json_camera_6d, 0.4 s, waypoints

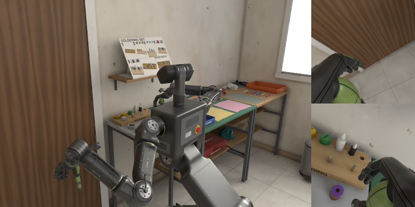R 16 32 1925, -23 93 28, -58 -36 73, 39, tips 15 20 125, 23 73 125, 7 73 125, -10 40 66, -22 39 59. L -358 334 1062, 0 95 31, 75 21 -63, 96, tips 15 12 123, 21 -106 124, 4 -106 125, -13 -107 122, -28 -104 102. Base. Camera 711, 0 -95 -31
{"right": {"position": [0.016, 0.032, 1.925], "rotation": [-0.782, -0.001, -0.623, -0.581, -0.361, 0.730], "gripper": 0.039, "thumb": [0.015, 0.020, 0.125], "index": [0.023, 0.073, 0.125], "middle": [0.007, 0.073, 0.125], "ring": [-0.010, 0.040, 0.066], "little": [-0.022, 0.039, 0.059]}, "left": {"position": [-0.358, 0.334, 1.062], "rotation": [0.667, -0.233, 0.708, 0.745, 0.208, -0.634], "gripper": 0.096, "thumb": [0.015, 0.012, 0.123], "index": [0.021, -0.106, 0.124], "middle": [0.004, -0.106, 0.125], "ring": [-0.013, -0.107, 0.122], "little": [-0.028, -0.104, 0.102]}, "base": [0.000, 0.000, 0.000]}

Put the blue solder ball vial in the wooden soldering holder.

{"right": {"position": [0.081, 0.066, 1.843], "rotation": [-0.790, 0.004, -0.614, -0.587, -0.296, 0.753], "gripper": 0.039, "thumb": [0.015, 0.020, 0.125], "index": [0.023, 0.073, 0.125], "middle": [0.007, 0.073, 0.125], "ring": [-0.010, 0.040, 0.066], "little": [-0.021, 0.039, 0.059]}, "left": {"position": [-0.358, 0.334, 1.062], "rotation": [0.667, -0.232, 0.708, 0.745, 0.207, -0.634], "gripper": 0.096, "thumb": [0.015, 0.012, 0.123], "index": [0.021, -0.106, 0.124], "middle": [0.004, -0.106, 0.125], "ring": [-0.013, -0.107, 0.122], "little": [-0.028, -0.104, 0.102]}, "base": [0.000, 0.000, 0.000]}
